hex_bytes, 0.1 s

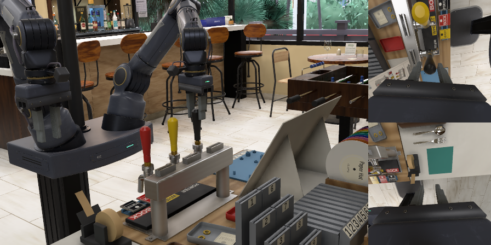R -318 268 965, 0 100 0, -64 0 -77, 30. L 24 317 1305, 0 100 0, -60 0 80, 41. Base. Camera 579, -1 25 97, 100 4 0

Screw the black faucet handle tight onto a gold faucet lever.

800800800800800800BB28077FE7FE7FF80153CA00800800800
